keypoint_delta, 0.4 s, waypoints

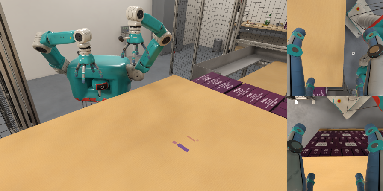R -298 399 938, 0 100 0, 99 0 -10, 126, tips 0 -73 123, 72 0 123, 0 72 123, -72 0 123. L -41 301 973, 0 100 0, -99 0 10, 126, tips 0 73 123, 73 0 123, 0 -73 123, -73 0 123. Camera 1555, 0 49 87, 100 -1 0

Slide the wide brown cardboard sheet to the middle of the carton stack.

R500500500 L513508492
